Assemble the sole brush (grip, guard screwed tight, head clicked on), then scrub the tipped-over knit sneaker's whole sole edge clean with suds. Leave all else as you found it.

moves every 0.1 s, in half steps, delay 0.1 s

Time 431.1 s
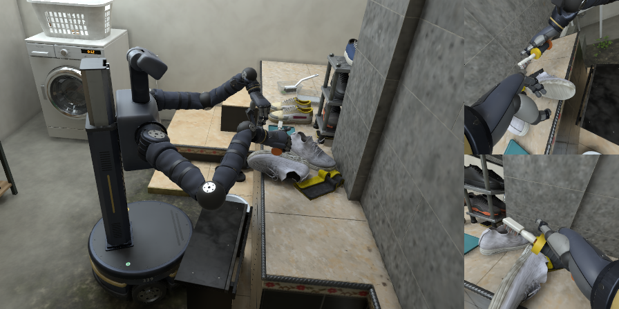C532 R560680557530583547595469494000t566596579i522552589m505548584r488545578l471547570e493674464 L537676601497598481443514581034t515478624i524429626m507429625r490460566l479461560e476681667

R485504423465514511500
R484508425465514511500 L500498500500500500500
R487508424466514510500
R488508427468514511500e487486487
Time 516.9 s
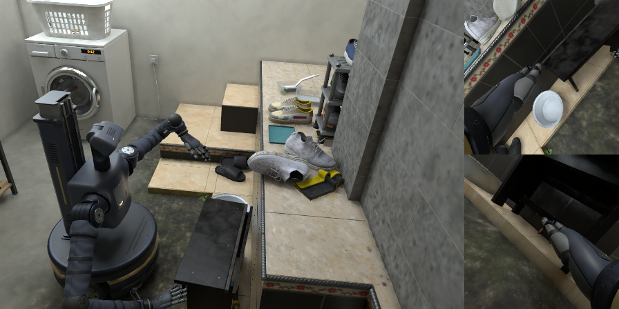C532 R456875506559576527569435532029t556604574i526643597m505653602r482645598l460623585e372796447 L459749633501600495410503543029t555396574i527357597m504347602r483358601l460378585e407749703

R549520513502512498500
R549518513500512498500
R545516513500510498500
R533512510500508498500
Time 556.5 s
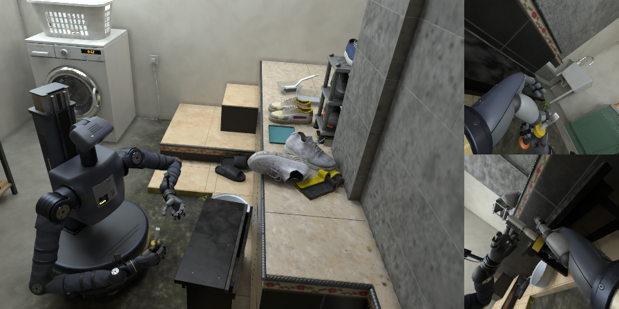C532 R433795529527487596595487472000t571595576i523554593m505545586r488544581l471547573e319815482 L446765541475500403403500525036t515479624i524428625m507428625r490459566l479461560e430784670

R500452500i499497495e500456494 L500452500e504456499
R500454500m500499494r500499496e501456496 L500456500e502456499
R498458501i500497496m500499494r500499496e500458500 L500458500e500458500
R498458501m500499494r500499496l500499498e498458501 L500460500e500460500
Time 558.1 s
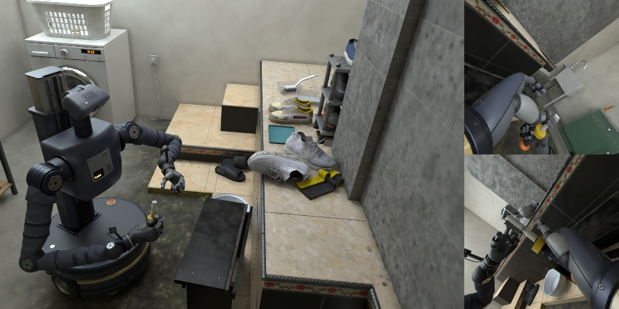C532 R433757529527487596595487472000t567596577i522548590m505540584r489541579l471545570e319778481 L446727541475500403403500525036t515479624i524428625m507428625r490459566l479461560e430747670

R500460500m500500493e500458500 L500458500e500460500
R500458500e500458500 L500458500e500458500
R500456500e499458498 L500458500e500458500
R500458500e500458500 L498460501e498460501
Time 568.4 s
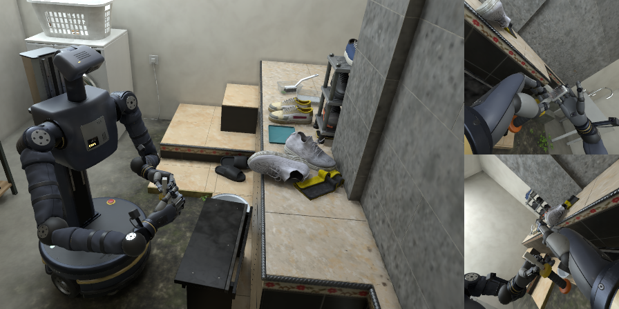C532 R450697491476497597597491523000t564596580i523578604m505581610r487576605l469567590e363716459 L447707509518503402402499482005t517464625i526443625m510443626r490457556l478458551e409745621

hold
hold
hold
R501498502
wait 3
Rt502498501i500501502
Rt511480514i500506512m500504504r500496499l500499500
Rt507449532i501516519m500511510r501482494l501493497
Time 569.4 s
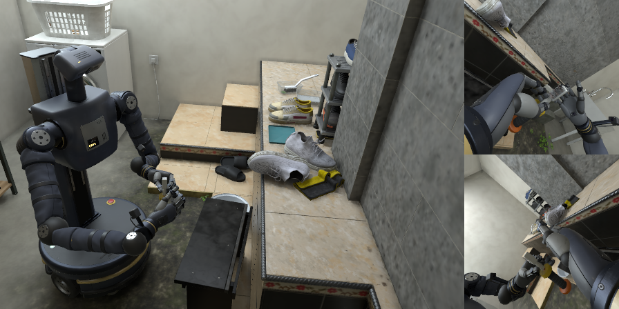C532 R450697491476497597597491523000t565595580i523578605m505581610r487576605l469567590e363716459 L447706509518503402402499482005t517464625i526443625m510443626r490457556l478458551e409745621

Rt480421542i501520517m501517513r502470478l505480490
Rt443415530i501516508m501516510r503471467l508475477
Rt446441513r502483470l507480475
Rt467468499i500505499m501508502l507492483
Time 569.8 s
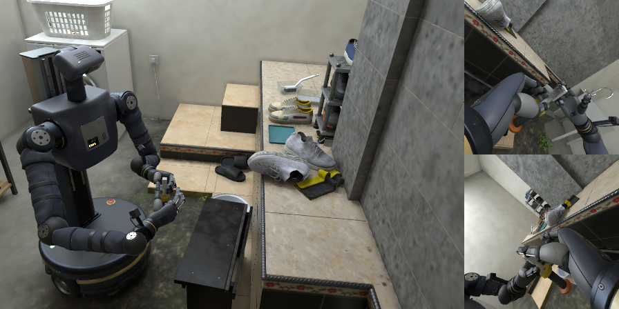C532 R450697491477497597597491523065t551520624i524601625m506599624r489546583l471548580e363716459 L447706509518503402402499482005t517464625i526443625m510443626r490457556l478458551e409745621

Rt488488497
Rt495495498m500503500r500499498l502500496
hold
R501500504t499509501i500489501m500492500
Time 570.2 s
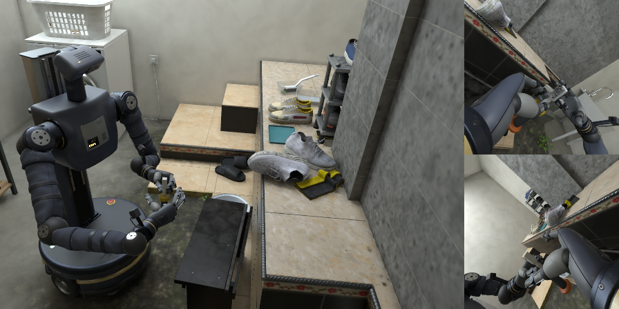C532 R450697491477497597597491523096t516488623i524606624m507606625r490540567l478539562e363716459 L447706509518503402402499482005t517464625i526443625m510443626r490457556l478458551e409745621

R500498508499500503500t500515502i500485501m500488500
R500498515496500508500t500514501i500487500m500488500
R498498521493500513500i500489500m500488500
R498498528494500514500t500505500i500488500m500488500
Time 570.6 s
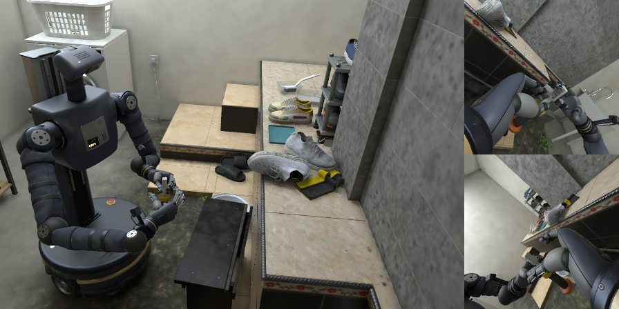C532 R450696493477498597597493523079t515500624i524591625m506595625r490540566l479539560e363716459 L447706509518503402402499482005t517464625i526443625m510443626r490457556l478458551e409745621

R498496528494500514500t500501498i500488500m500488500
R498498526495500510500t500502498i500488500m500488500
R497498524497500505500t500509499i500495500m500488500
R496500520t500512500i500495500m500495500
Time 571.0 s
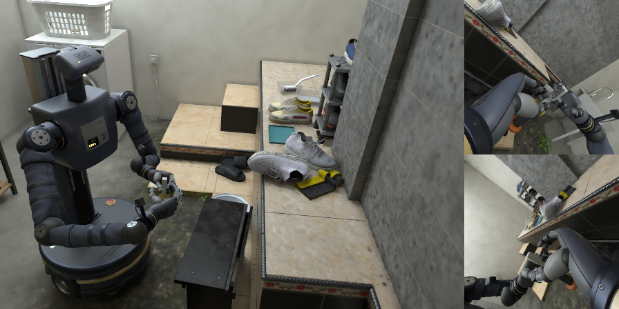C532 R450696499476500597597504524059t515505624i524577625m506580625r490540566l479539560e361715457 L447706509518503402402499482005t517464625i526443625m510443626r490457556l478458551e409745621

R495500518t500512500i500498500m500496500
R495500518t500503500i500496499m500497499l500500499
R495500518t501515497i499491498m500490497r500501498l500500498
R497500516t500504500i500501500m500499500r500501500l500500499
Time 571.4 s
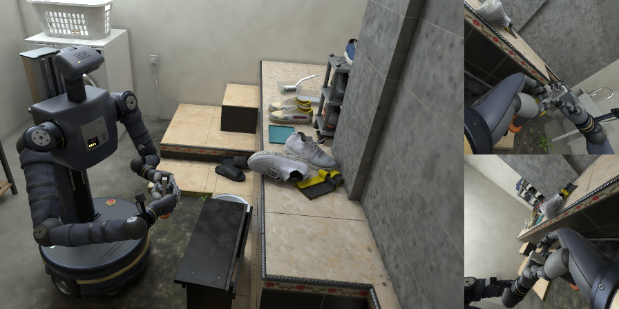C532 R449696503477500597597505523040t515517624i524572625m506573625r490540566l479539560e360716458 L447706509518503402402499482005t517464625i526443625m510443626r490457556l478458551e409745621

R499500511t501512498i500496499m500496499r500500499
R500500506t499497501i501505501m500505501r500500501l500500501
R499500503m500503501
hold
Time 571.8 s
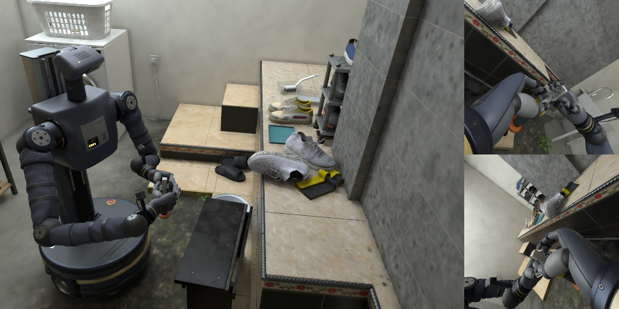C532 R449696505477500597597505523027t516527623i523568624m506568624r490540565l478539559e359717458 L447706509518503402402499482005t517464625i526443625m510443626r490457556l478458551e409745621

hold
Rt500503500i500496500m500496500
Rt500504500m500495500
Rt500504500i500495500m500495500
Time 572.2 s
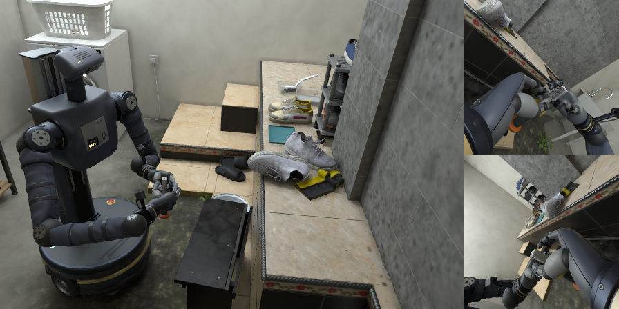C532 R449696506477500597597505523032t515523624i524570625m506570625r490540566l478539560e359717458 L447706509518503402402499482005t517464625i526443625m510443626r490457556l478458551e409745621

Rt500504500i500496500m500495500
Ri500496500m500495500
Rt500503500i500495500m500495500
Rt500503500i500495500m500495500
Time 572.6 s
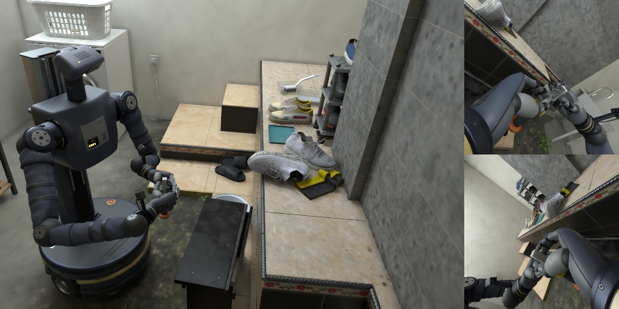C532 R448696505477500597597505523021t515528624i524565625m506564625r490540566l478539560e359717458 L447706509518503402402499482005t517464625i526443625m510443626r490457556l478458551e409745621

Rt500503500i500495500m500495500
Rt500503500i500495500m500501500
Rt500499500i500495500m500501499
Rt500506499i499497499m500495498 Lt506459476i494519490m495519489
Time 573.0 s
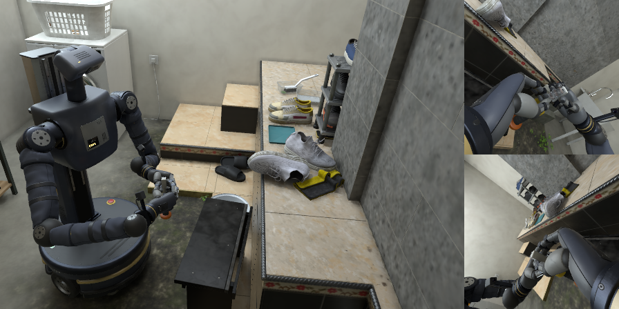C532 R449696505477500597597505523016t515529624i524560626m506562626r490540566l478539560e359717458 L447706509518503402402499482005t516464625i526444625m510443626r490457556l478458551e409745621

Rt502523492i498490496m499487495r500500498l501500498
Rt505537483i496483492m499481491r500500497
Rt506540479i496480490m499480489l501501497 Li501518492
Rt505538480i496478490m498479489r500500497 Lt505470482i502514494m499517489
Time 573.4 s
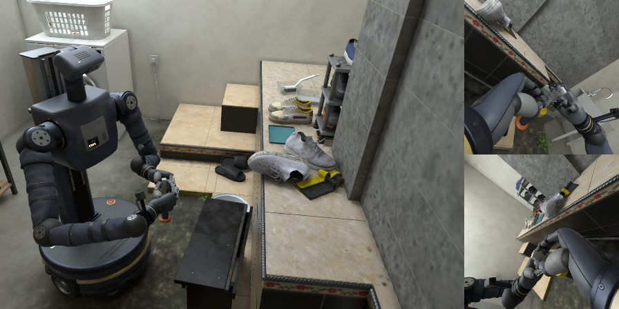C532 R449696505477500597597505523012t515533623i523559625m508560625r490540564l479539558e359717458 L447706509518503402402499482000t515454621i518447623m506445625r490457556l478458551e409745621

Rr500500497l501500498 Lt505470482m498518489
Rt506537481l500500498
Rr500500497l500500498
hold
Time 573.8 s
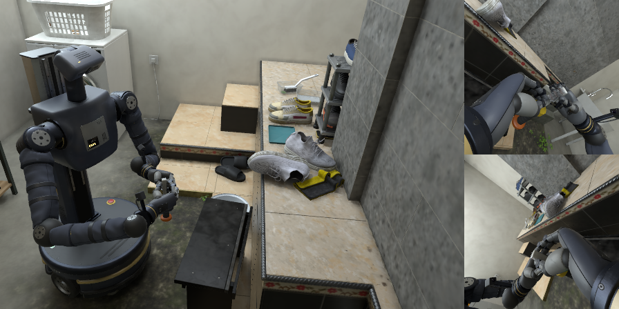C532 R449696505477500597597505523011t515533623i525559625m507560625r490540561l479540555e359717458 L447706509518503402402499482000t516453621i524447623m507445626r490457556l478458551e409745621

Ri495480490r500501497l500501498
L499502498
L499502503
Rt507540479i490483492r500501498l500501498 L497502509
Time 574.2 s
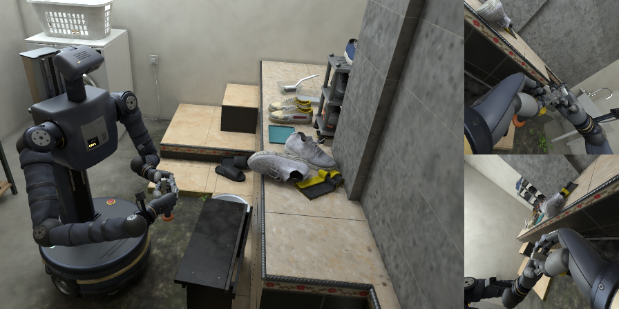C532 R449696505477500597597505523011t514531624i530556624m507559625r490541558l478541553e359717458 L447706509518503402402499482000t516453621i523448623m508444626r490457556l478458551e409745622

L496500522t504473484i497512494m497518489
L497498537t505478487m497517489
Ri496481491r499502499 L501494558500504500500t505478486m498517489e513488567
L506490580500508500500t506478486m499518488e524476597
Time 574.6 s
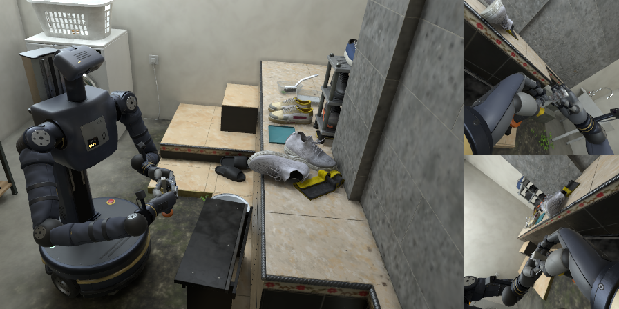C532 R448696507476500597597504524012t512533623i523558625m507560626r490542556l478542551e359718458 L446706514517504402401499483000t514448619i524448623m506444627r490457556l478458551e408745625

Rt508538480 L509488587500510500500t506475485i496514494m498519489e522466610
Ri491483492 L509488577497510499500t506475484i496515493e518460599
L509492554497508499500t501509505i500497502m502500501r500503510l501503509e513464576
L504494534500504500500i502500502m501503501
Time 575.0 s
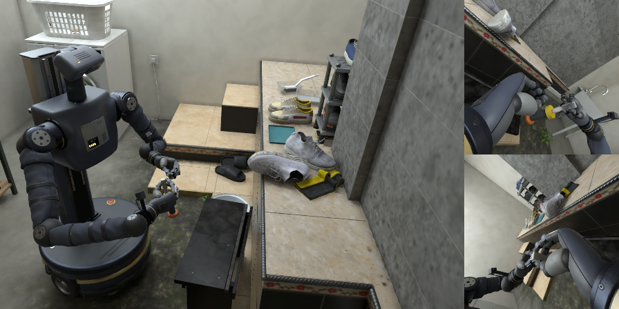C532 R449696505477500597597505523011t511532623i528556624m507560626r489543556l478542551e359717458 L448704532511503401401499489000t514449620i521447624m505447624r490457556l478458551e413738647

L501496516i503502501
Rt510540479 Lt500507502m500502499
Lt500502500m499503498r500500499l500499498
Lr500500497
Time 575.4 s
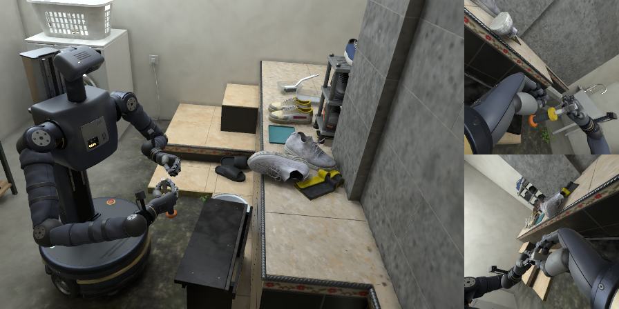C532 R449696505477500597597505523011t512532623i527556624m507560626r489543556l478542551e359717458 L449703535510503401400499490000t515452622i525447626m506447626r490460566l479461560e414735653

Ri493482491 Ll501500497
Lt501503501m500502499r500500497l500500498
Lr500499498l500499498
hold
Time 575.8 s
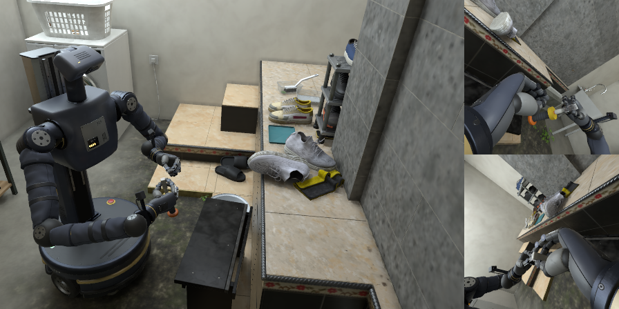C532 R449696505477500597597505523010t512532623i530555624m507560626r489543556l478542551e359717458 L449703535510503401400499490000t515452621i525447626m505448626r490460562l479461556e414735653

Rt511540479i490482491
Lt501504501i500499500m500500499
Lt500514503i501492501m500491501r500500501l500501501
Ri499480491m499481490 Lt500527503i501482501m500483501r500500502l500500502
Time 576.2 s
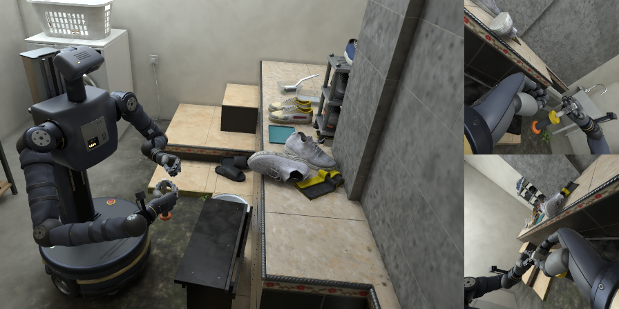C532 R449696505477500597597505523011t515532624i519558625m506558625r489543556l478542551e359717458 L449703535510503401400499490000t515453621i525446626m506447626r490459561l478460555e414735653

Rm499485492 Lt500529501i500478500m500479500l500500502
Rt503541478 Li499483499m500482499r500500502l500500502
Rt500539479i504477490 Lr500500502
Rt497537480i504475490 Lt500503500l500500501
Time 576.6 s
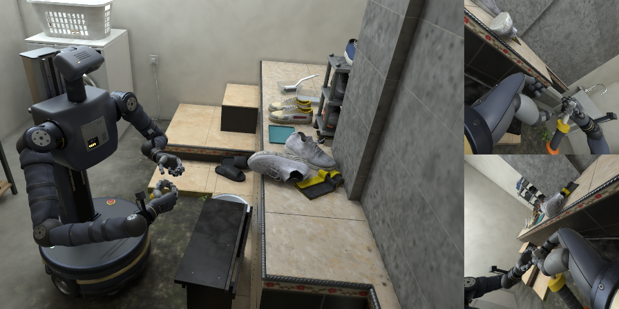C532 R448696505477500597597504523009t521534623i516561625m504555624r489543556l478542551e359717458 L449703535510503401400499490044t515483624i525424626m506424626r490459564l478460558e414735653

Lm500499500r500500502l500500501
Rt498537480m500482490 L499502498t500499501i499500500m501501500r500501501
L501508496499500498500r500501501l501501501
L501516489501500496500
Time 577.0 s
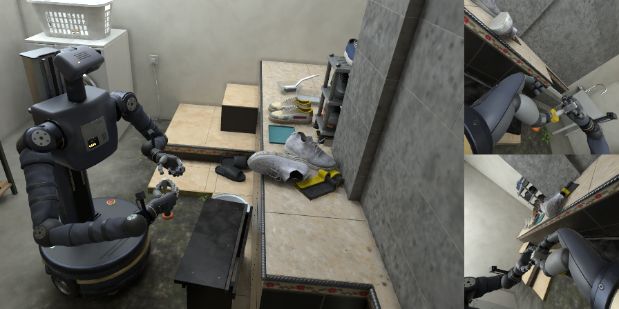C532 R449696505477500597597505523011t512534623i523559626m508561626r489543556l478542551e359717458 L449704535510503401400499490047t515484624i524422626m506422626r490460566l478460559e414735653

Rt506537481i497480490 L502528480502500493500
Rt511536482i497482491m494478488 L502536474501500491500
L502542472501500489500
Rt516535482i497486492m493476487 L501542470501500489500e481516479
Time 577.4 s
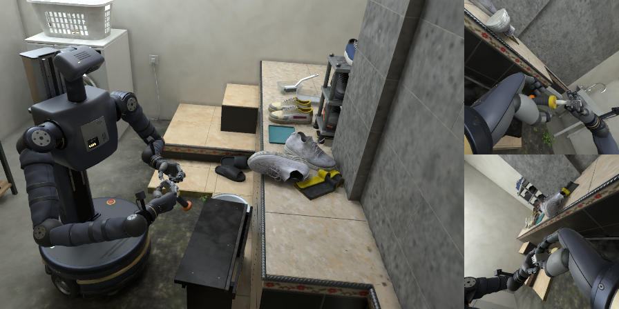C532 R449696505477500597597505523008t504535621i523554624m511562626r489543556l478542551e359717458 L449710530510504401401505490046t515483624i523422626m507423626r490460566l479461560e410738650

L501542470503500489500e483514478
Rt517536482i497485493 L503540470503500491500
L502534468502502493500
Rt515537481i497482492 L502524468500502494500
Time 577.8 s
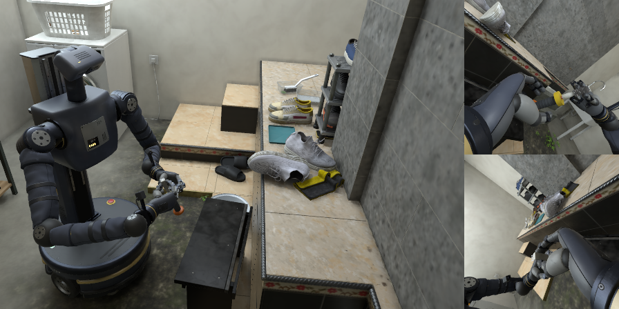C532 R448696505477500597597505523010t508534622i521558625m509562626r489543556l478542551e359717458 L450719523510504401401513491046t515483624i523422626m507423626r490460566l479461560e405741645

Rt513537481i499480490 L503512470
L503504470
Rt508539480i501478490m497480489 L503500470
L502502472
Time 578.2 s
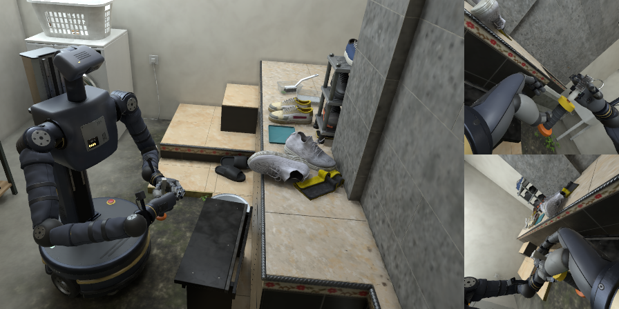C532 R448696505477500597597505523011t516532624i519559625m507558625r489543556l478542551e359717458 L450722516509504401402515491046t515483624i523422626m507423626r490460566l479461560e404744638

Rt504539479i499479490m497482490 L502502472
Rt504540479i495481492m494481490 L502500474e509502476
L503500482e511500482
L501500491
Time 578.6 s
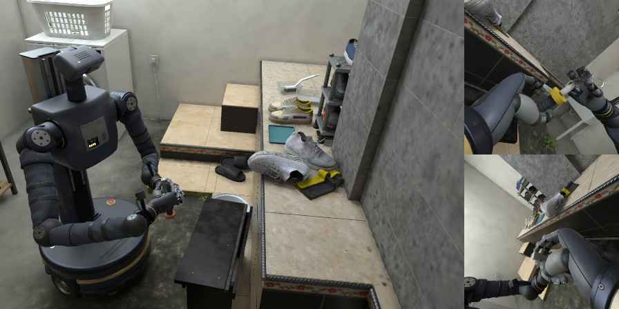C532 R448696505477500597597505523011t512532623i526557625m508560626r489543556l478542551e359717458 L451722510509504401402515492046t515483624i523422626m507423626r490460566l479461560e405745632

hold
Rt511539480m494478488
L500500500
hold
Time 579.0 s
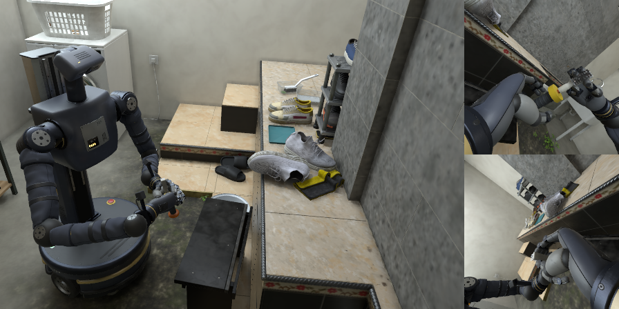C532 R449696505477500597597505523011t511533623i524557625m508560626r489543556l478542551e359717458 L451722510509504401402515492046t515483624i523422626m507423626r490460566l479461560e406745631

hold
Rt510539479i496481490m499480489
hold
hold
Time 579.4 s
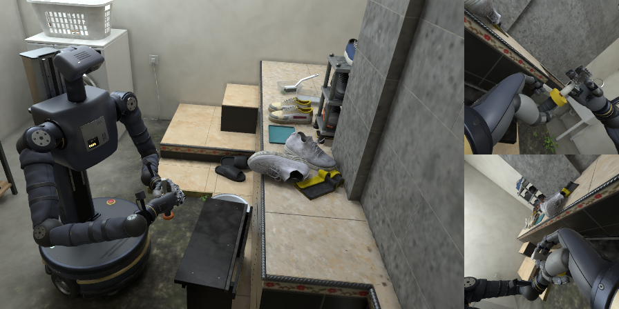C532 R448696505477500597597505523011t512532623i527557625m505560626r489543556l478542551e359717458 L451722510509504401402515492046t515483624i523422626m507423626r490460566l479461560e406745630

hold
hold
hold
hold
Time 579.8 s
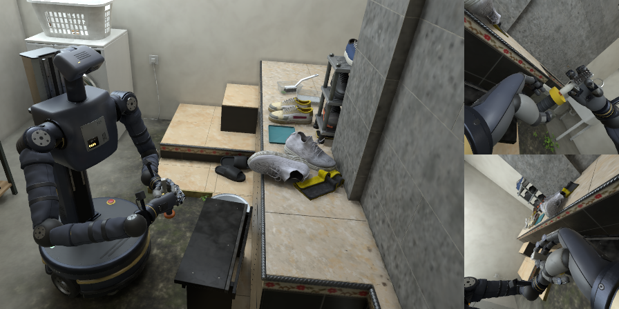C532 R449696505477500597597505523011t512532623i528556624m505560626r489543556l478542551e359717458 L451722510509504401402515492046t515483624i523422626m507423626r490460566l479461560e406745630

hold
L497500499499500503500
L494502495497500505500
L492502496496500508500
Rt510540479i492481491 L495502497496500508500
L497500499
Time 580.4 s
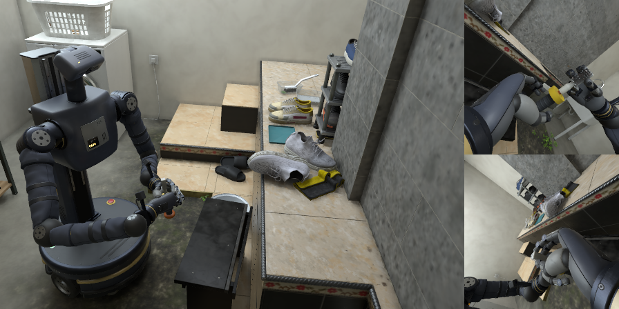C532 R448696505477500597597505523011t512532623i528556624m505560626r489543556l478542551e359717458 L450722509509503400401512491046t515483624i523422626m507423626r490460566l479461560e404746630

L497500499
Lt500496500i500505500m500505500
Rt510540479i492480490 Lm500506500
Lt500496500i500506500m500506500
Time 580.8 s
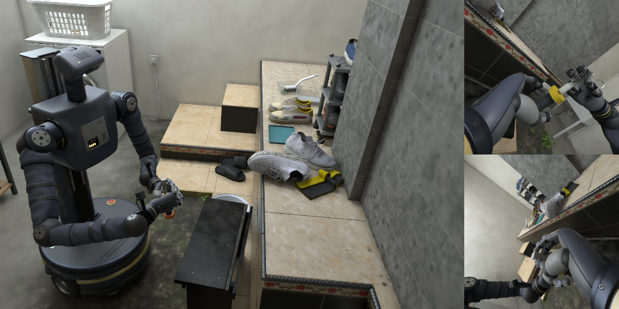C532 R449696505477500597597505523011t513532623i528557625m505560626r489543556l478542551e359717458 L450722509509502400401510491044t515483624i523423626m507424626r490460566l479461560e403746629

Lt499496500i500506500m500506500
Lt499496500i500506500m500506500
Lt500496500i500506500m500506500
Lt500495500i500506500m500506500
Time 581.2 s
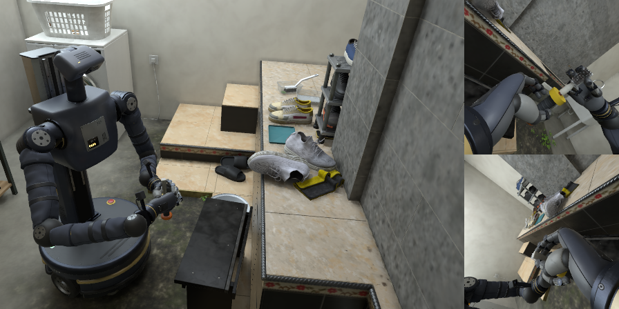C532 R449696505477500597597505523011t513532623i524558625m505559626r489543556l478542551e359717458 L450722509509502400401510491031t515478624i523431626m507432626r490460566l479461560e403746629

Lt500501500i500506500m500506500
Lt500501500i500506500m500506500
Li500506500m500506500
Li500506500m500506500
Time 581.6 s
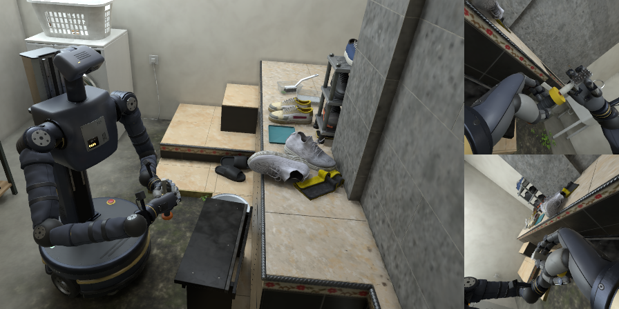C532 R449696505477500597597504523011t513532623i524558625m505559626r489543556l478542551e359717458 L450722509509502400401510491023t515477625i523439626m507439626r490460566l479461560e403746629

Li500503500m500506500
Li500501499m500507499
Lt501483496i499508497m499506496r500500499l500500499
Rm500482491 Lt502469491i498514494m499510493r500500497l500500497
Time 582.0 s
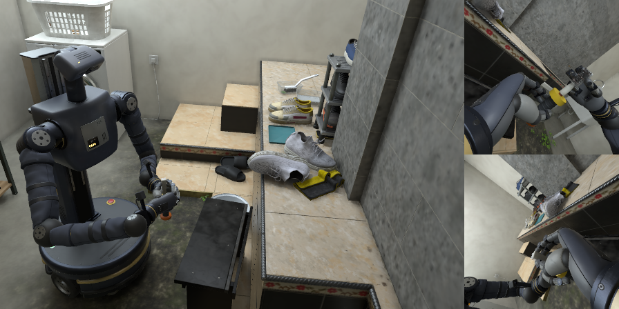C532 R448696505477500597597505523011t513532623i524558625m505559626r489543556l478542551e359717458 L450722509509502400401510491021t515480625i524442626m507445627r490460566l479461560e404746629

Lt504460485i496518492m498515490
Lr500500497l501500497
Rt509540479m501481490 Li496519492m497516491r500500497l501499498
Lm496517490l501499498
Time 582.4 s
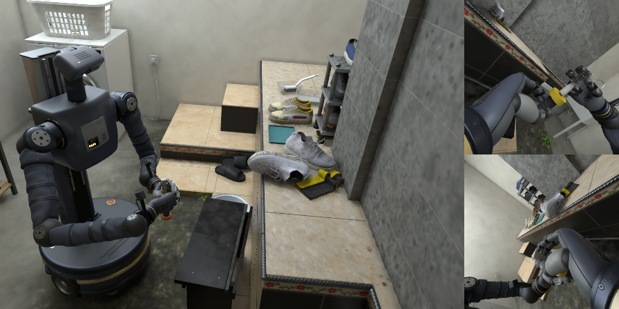C532 R449696505477500597597504523011t513532623i524558625m503559626r489543556l478542551e359717458 L450722509509502400401510491016t515476624i521444625m509445625r491460563l479461556e403746629

Lr500500497l500500498
Rt508540479i495478489m499482491 Lt504467487m497518489l500500498
Lt504469488i501519492m498519489r499500497l500500498
Rm497483492
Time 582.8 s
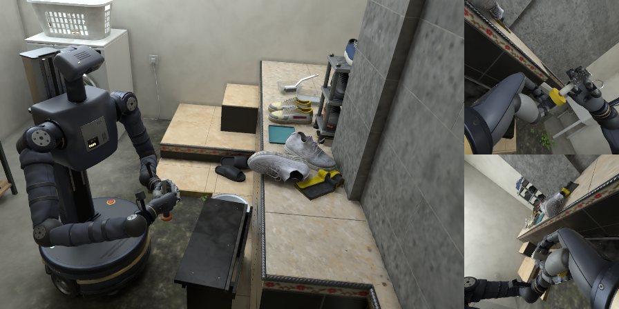C532 R449696505477500597597505523011t513532623i525558625m509559626r489543556l478542551e359717458 L450722509509502400401510491012t514472623i518445625m506445626r491460560l479460554e404746629

Lt503471489i500518492m499518490r500499498l500499498
Lt502478492i497512495m499511495l500499499
Li497510496r500498499
Lt499505504i501497502m501494505r500500509l500502508
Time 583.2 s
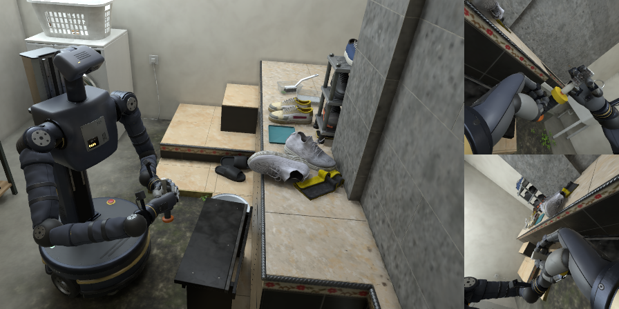C532 R449696505477500597597505523011t513532623i526557625m510559626r489543556l478542551e359717458 L450722509509502400401510491000t516459620i523453623m505456620r490460557l479459552e403746629

Lt500503504
Lt499501503
Lt500497501
Rt509540478i493478489 Lt500495499m500500499
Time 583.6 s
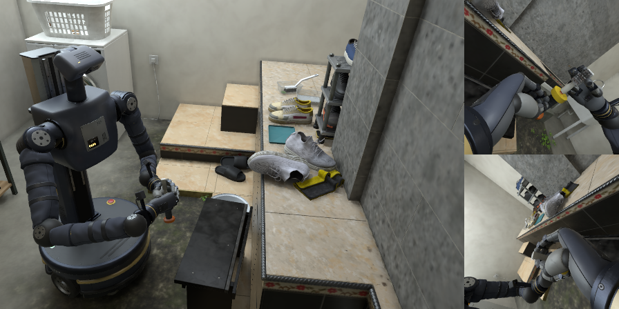C532 R449696505477500597597505523011t513532623i526557625m510559626r489543556l478542551e359717458 L450722509509502400401510491000t515462624i524451625m506451625r491460566l478461559e403746629

Lt501495498i499501500m500502499
L501498502t500503499i501494501m501494500
L500498506t500515501i502482502m501485501
L499500511t500520500i501480501m500480500
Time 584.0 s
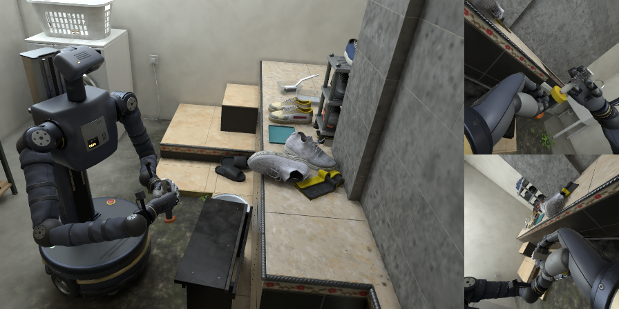C532 R449696505477500597597505523011t513533623i525558625m510560626r489543556l478542551e359717458 L450722509509502400401510491000t515460624i523450625m506449625r490460566l478461560e403746629

L499498517t500517500i500479500m500482500
L498496528i499484498
Rt511539479m495481490 L501492542i499492499m500495500e507490544
L508478558500504500500i500499500e527476565
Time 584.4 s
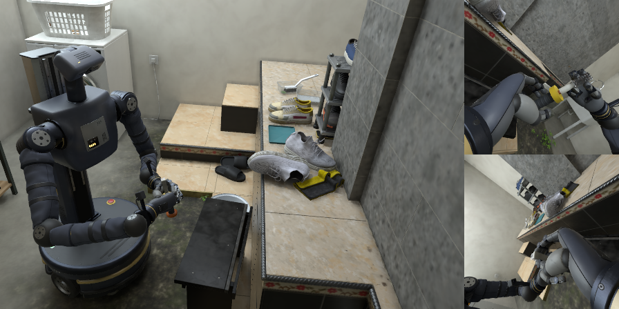C532 R448696505477500597597505523011t511534623i525557625m510561627r489543556l478542551e359717458 L449722513509502400401510491038t515479624i524426625m507427625r490460566l478461560e403745633

L515464569500508500500e542464579
L517456568500510500500i500503500e545454582
L515458560500510500500e540452573
L512470544500508500500i500501500e527460554
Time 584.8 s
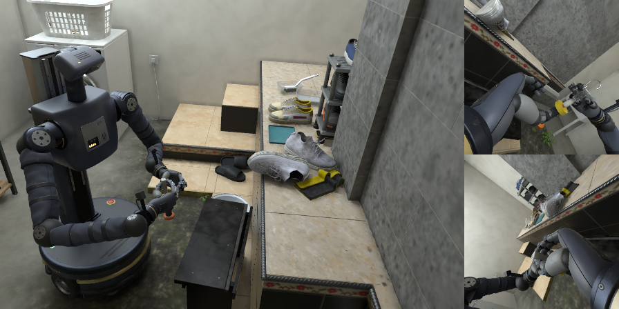C532 R449696506477500597597505523011t512533623i525558625m506561626r489543556l478542551e359718458 L452715527504502400401509496040t515481624i524425625m506426625r490460566l478461560e410738649

L506482527e515476533
L502490512
hold
hold
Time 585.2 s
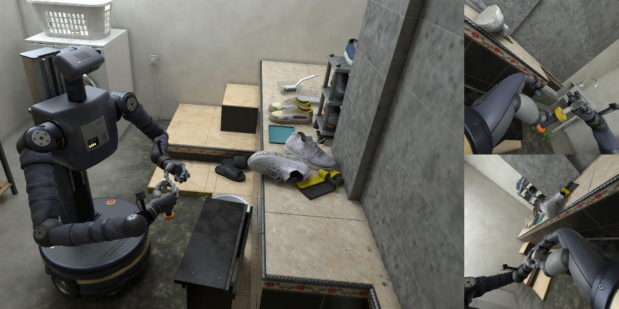C532 R449696505477500597597505523011t512533623i525558625m506561626r489543556l478542551e359718458 L453711534501502400400509499040t515481624i524426625m506426625r490460566l478461560e414732657

R499498496500502500500 L511498496501498497500
R497494490500504500500 L527494494507492496500
R494490481501506502500 L550488486517486495500
R493486471503510501500 L569482478527482494500
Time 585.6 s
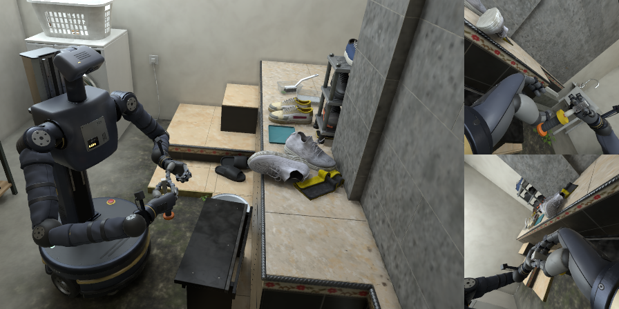C532 R448696505478500598597505522011t512533623i525558625m506561626r489543556l478542551e358717458 L456710533504504400401511497040t515481624i524426625m506426625r490460566l478461560e417732656

R491480463503514501500 L575478472542484493500e605450453
R488476456503518501500 L571480465555488493500e615430445
R487474452503520501500 L556482464562500491500
R486474450503518501500 L533486466567514492500
